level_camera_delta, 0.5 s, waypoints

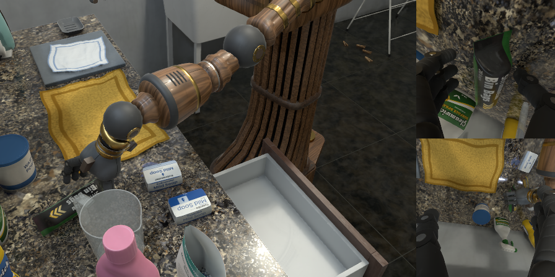R -253 324 836, 0 100 0, 67 0 -74, 126, tips 0 -75 145, 23 74 147, 0 74 147, -23 74 147. L -279 723 622, -47 88 0, 66 35 -67, 77, tips 0 48 145, 23 -46 147, 0 -46 147, -23 -46 147. Camera 1625, 0 67 74, 100 0 0

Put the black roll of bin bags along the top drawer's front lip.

R500500500 L499504500500500500470t500483500i500517500m500517500r500517500
